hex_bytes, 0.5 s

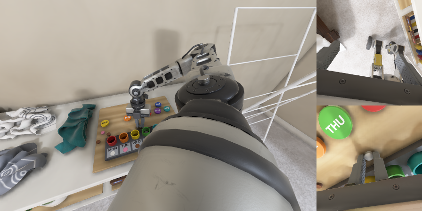R -97 463 343, -2 98 -18, 100 0 -8, 17. L -403 186 -198, 0 100 0, 40 0 91, 110. Base. Head -66 43. Camera 492, 0 68 73, 100 0 0

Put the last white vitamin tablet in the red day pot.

70F75B677800800800E1A800800800800800800000800800800800800
